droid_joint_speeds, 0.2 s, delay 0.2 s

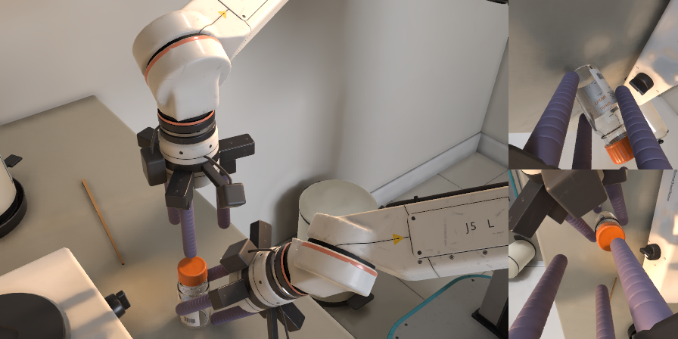R joints 105 16 67 47 80 105 -141, 790 -164 142, -1 0 -100, 70 71 -1, 60. L joints 96 9 60 61 -36 -27 -57, 809 -132 41, 36 -64 -68, 92 14 37, 51. Torso joints 773. Camera 1068 317 665, -48 -63 -61, -79 61 1

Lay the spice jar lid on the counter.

[-0.14, -0.13, 0.02, -0.23, 0.01, -0.10, -0.03, 0.51, 0.00, 0.00, 0.00, 0.01, 0.00, 0.01, 0.00, 0.67, 0.000]
